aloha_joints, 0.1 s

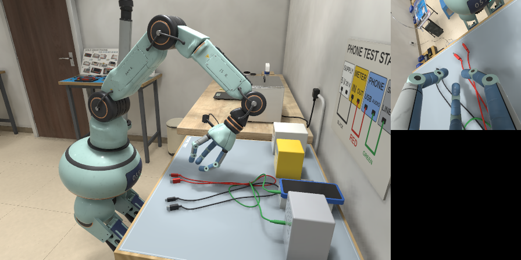R joints 11 31 91 -19 86 -34, 351 -162 79, -63 -24 -74, 62 42 -67, 28, tips 0 -25 147, 18 10 147, -18 10 147. Torso joints 214. Base. Camera 510 -870 489, -21 90 -38, 97 22 -2
[0.189, 0.536, 1.592, -0.338, 1.501, -0.592, 0.20, 0.000, -0.025, 0.147, 0.018, 0.010, 0.147, -0.018, 0.010, 0.147, 0.214, 0.000, 0.000, 0.000]

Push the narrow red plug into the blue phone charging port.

[0.151, 0.551, 1.626, -0.364, 1.507, -0.508, 0.06, 0.000, -0.016, 0.143, 0.004, 0.002, 0.140, -0.004, 0.002, 0.140, 0.214, 0.000, 0.000, 0.000]
